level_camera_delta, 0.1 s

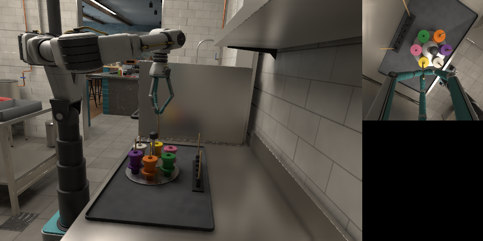R -81 213 903, 1 100 0, -100 1 6, 3, tips 0 -6 199, 7 4 200, -8 4 200. Base. Camera 462, 2 26 96, 100 -6 0

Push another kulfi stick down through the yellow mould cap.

R494500500500500501497t500501500i495499499m504499499 B500500500
